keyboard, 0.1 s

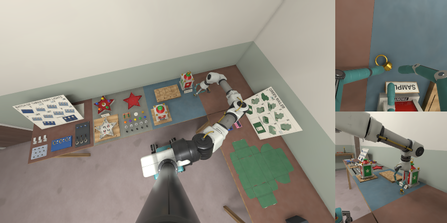R 309 1070 632, -25 97 6, -96 -25 10, 32, tips 0 -22 200, 19 11 199, -19 11 199. Base. Camera 1141, -1 93 36, 100 1 0

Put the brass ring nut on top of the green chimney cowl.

> a2 f7 w1 e2
